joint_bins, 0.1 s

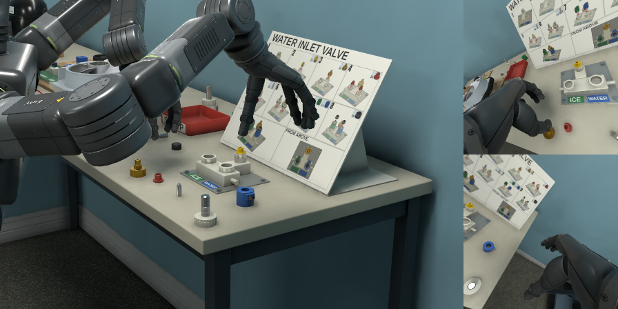R joints 118 53 -84 102 -91 76 -151, 533 -205 201, 0 0 -100, 92 38 0, 96, tips 15 -12 123, 21 106 124, 4 106 125, -13 107 122, -28 104 102. L joints 137 23 -109 130 98 -99 151, 368 125 102, 1 0 -100, -60 -80 0, 46, tips 15 -16 124, 23 -78 126, 6 -77 125, -10 -40 66, -22 -39 60. Torso joints 197. Camera 261 -1452 564, 15 94 -31, 99 -16 1

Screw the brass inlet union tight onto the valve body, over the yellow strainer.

128 128 128 128 128 128 128 255 128 128 128 128 128 128 128 128 128 128 128 128 128 128 128 133 122 121 131 139 136 146 117 128 122 127 128 130 127 128 130 127 128 128 128 128 128 128 128
